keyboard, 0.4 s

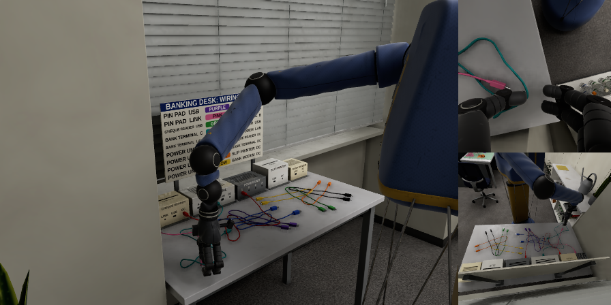R -81 683 989, -5 100 -2, 33 0 -94, 25, tips 0 -25 159, 15 23 160, -15 23 160. Camera 721, -1 29 96, 100 2 0

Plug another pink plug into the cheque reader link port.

> d1 r12 x1
